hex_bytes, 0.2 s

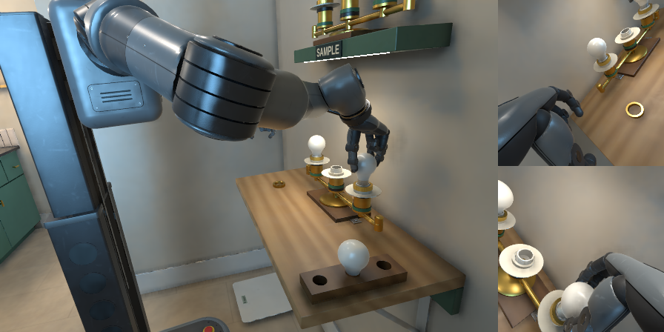R 264 241 651, 0 100 0, 85 0 53, 50, tips 17 13 124, 27 80 125, 6 80 124, -14 43 56. L 27 254 1080, 0 100 0, -99 0 15, 38, tips 17 -9 115, 27 -83 116, 6 -44 75, -13 -40 67. Base. Camera 421, -3 33 94, 100 9 0

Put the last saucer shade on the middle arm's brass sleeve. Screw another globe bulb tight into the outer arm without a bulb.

803802826817809A50A198008008008008008008008008008008008008008008008008008009B9800800800800800800800800800800800800800800800
